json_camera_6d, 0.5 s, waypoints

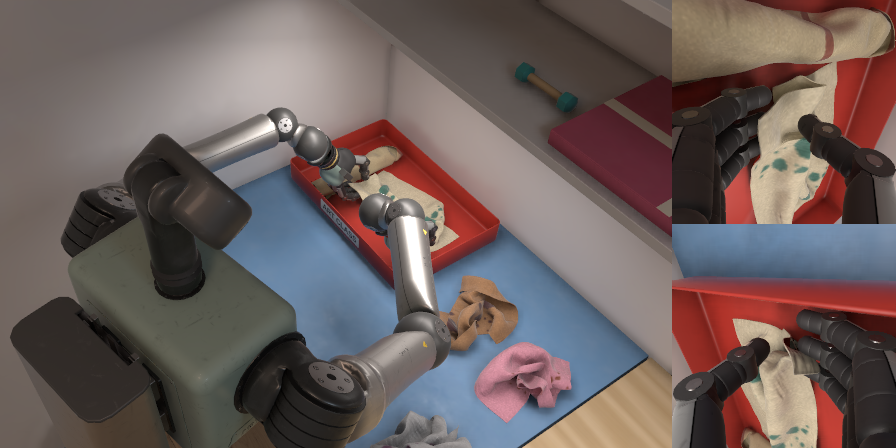R 197 54 1743, 48 33 81, -69 72 12, 23, tips 0 -21 145, 23 19 147, 0 19 147, -23 19 147. L 54 -102 1887, 48 32 82, 67 -73 -11, 22, tips 0 21 145, 23 -19 146, 0 -19 146, -23 -19 146. Base. Camera 1349, 1 -69 -73
{"right": {"position": [0.197, 0.054, 1.743], "rotation": [0.544, 0.612, -0.574, -0.687, 0.718, 0.115], "gripper": 0.023, "thumb": [0.000, -0.021, 0.145], "index": [0.023, 0.019, 0.147], "middle": [0.000, 0.019, 0.147], "ring": [-0.023, 0.019, 0.147]}, "left": {"position": [0.054, -0.102, 1.887], "rotation": [-0.564, -0.604, 0.564, 0.674, -0.731, -0.109], "gripper": 0.022, "thumb": [0.000, 0.021, 0.145], "index": [0.023, -0.019, 0.146], "middle": [0.000, -0.019, 0.146], "ring": [-0.023, -0.019, 0.146]}, "base": [0.000, 0.000, 0.000]}

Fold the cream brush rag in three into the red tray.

{"right": {"position": [0.151, 0.014, 1.651], "rotation": [0.541, 0.613, -0.576, -0.654, 0.737, 0.169], "gripper": 0.023, "thumb": [0.000, -0.021, 0.145], "index": [0.023, 0.018, 0.147], "middle": [0.000, 0.020, 0.147], "ring": [-0.023, 0.019, 0.147]}, "left": {"position": [0.008, -0.143, 1.794], "rotation": [-0.565, -0.601, 0.566, 0.641, -0.751, -0.158], "gripper": 0.022, "thumb": [0.000, 0.021, 0.145], "index": [0.023, -0.019, 0.146], "middle": [0.000, -0.019, 0.146], "ring": [-0.023, -0.019, 0.146]}, "base": [0.000, 0.000, 0.000]}
